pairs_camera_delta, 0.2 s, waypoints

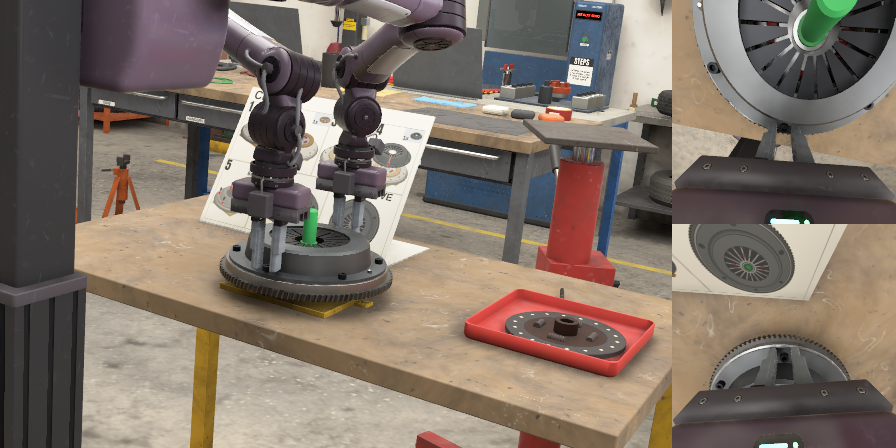R 18 17 1677, -9 97 24, 92 17 -36, 20. L -106 57 1473, -9 97 24, 92 18 -36, 20. Base. Camera 1296, 9 -97 -24

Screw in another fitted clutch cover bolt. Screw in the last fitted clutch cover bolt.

R: position x=-2 y=+0 z=+0 rotation rx=+2.1 ry=-23.7 rz=-5.9 grip=-20 | L: position x=+2 y=+1 z=+0 rotation rx=+2.6 ry=-24.1 rz=-6.3 grip=-20 | base forward=+0 left=+0 turn_left=+0.0
